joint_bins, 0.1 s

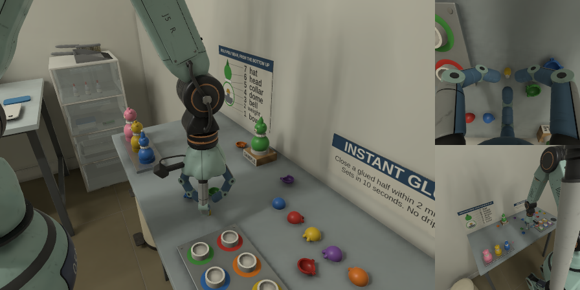R joints 7 20 131 2 21 -69, 333 -45 829, -1 0 -100, 49 87 -1, 24, tips 0 -20 133, 18 10 132, -17 10 132. Torso joints 239. Base. Camera 145 -501 1239, 38 79 -47, 89 -45 -4

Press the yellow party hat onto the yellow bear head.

128 130 127 128 127 128 44 128 128 128 128 128 128 128 128 128 128 128 128 128
